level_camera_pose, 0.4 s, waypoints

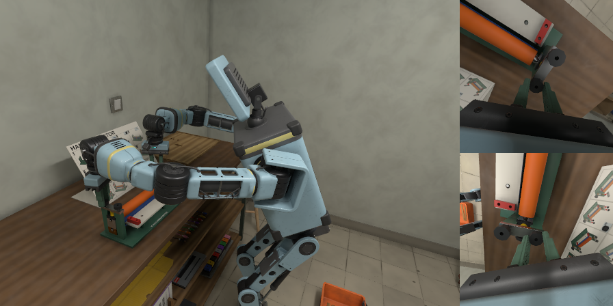R -302 560 1060, 0 100 0, -100 0 -5, 26. L -420 560 783, -1 100 0, -10 0 -100, 26. Base. Camera 719, 2 41 91, 100 -5 0
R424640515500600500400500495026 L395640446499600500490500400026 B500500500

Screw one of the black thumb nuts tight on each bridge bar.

R424640515499600499435500576000 L395640446499600500416499446000
